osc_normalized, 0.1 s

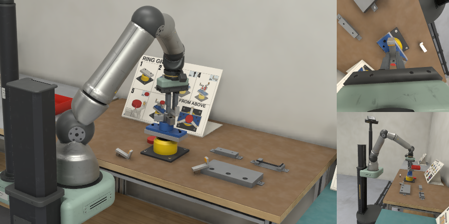R 536 -26 1040, 0 0 -100, -88 48 0, 15. Base. Camera -1106 -1050 1691, 80 50 -32, 55 -84 4

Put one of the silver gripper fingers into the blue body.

[0.001, 0.002, -0.009, 0.000, 0.000, 0.000, 0.99, 0.000, 0.000, 0.000]
